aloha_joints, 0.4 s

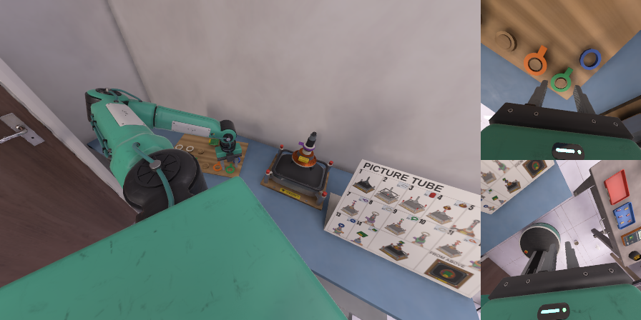R joints 121 63 -103 123 -71 95 -131, 454 -291 339, 1 0 -100, 17 -99 0, 18. L joints 93 105 -119 123 -106 68 96, 313 537 49, 1 0 -100, 96 -27 1, 54. Torso joints 632. Base. Head 59 47. Camera 94 69 643, 35 58 -73, 86 -52 0
[1.618, 1.835, -2.075, 2.145, -1.845, 1.189, 1.668, 0.49, 2.113, 1.096, -1.805, 2.141, -1.240, 1.650, -2.285, 0.16, 0.632, 0.000, 0.000, 0.000, 1.030, 0.819]

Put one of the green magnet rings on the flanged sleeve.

[1.591, 1.803, -2.115, 2.116, -1.867, 1.125, 1.698, 0.49, 2.113, 1.096, -1.805, 2.141, -1.240, 1.650, -2.285, 0.16, 0.632, 0.000, 0.000, 0.000, 1.027, 0.819]
